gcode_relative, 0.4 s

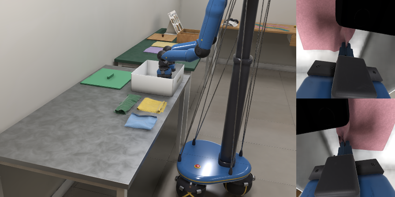R 374 -68 828, -13 11 -99, 99 -3 -14, 3. L 379 37 828, -14 -10 -99, -99 6 13, 4. Base. Camera -17 2152 1612, 22 -90 -38, -97 -25 4

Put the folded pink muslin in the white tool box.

T1 G91 G1 X-8.1 Y0.0 Z-1.2 A0.4 B0.4 C0.2 S17.4
T2 G91 G1 X-8.4 Y0.3 Z-1.7 A0.2 B0.2 C0.0 S15.2
